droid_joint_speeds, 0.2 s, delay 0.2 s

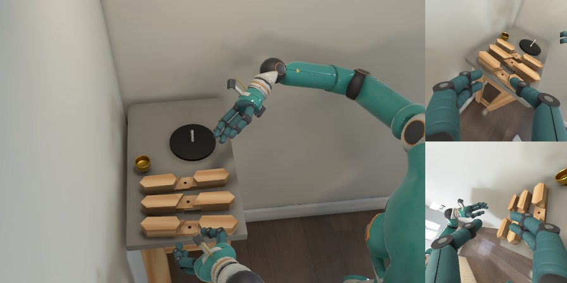R joints 54 68 -9 103 -56 51 -87, 563 -168 175, 34 91 -22, 55 -39 -73, 47, tips 0 -33 145, 12 31 146, -12 31 146. L joints 76 76 -37 121 -107 49 -55, 570 122 127, 58 -58 -57, -60 -78 18, 47, tips 0 33 146, 12 -31 147, -12 -31 147. Torso joints 392. Base. Camera 417 574 1047, 15 -62 -77, -97 -24 0

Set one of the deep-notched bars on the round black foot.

[0.80, 0.18, -0.92, 0.41, -1.51, 0.21, 1.25, 0.63, 0.000, 0.000, 0.000, 0.000, 0.000, 0.000, 0.000, 0.000, 0.000, 0.41, -0.30, -0.21, 0.01, -0.38, 0.76, 0.57, 0.63, 0.000, 0.000, 0.000, 0.000, 0.000, 0.000, 0.000, 0.000, 0.000, 0.000, 0.000, 0.000, 0.00]
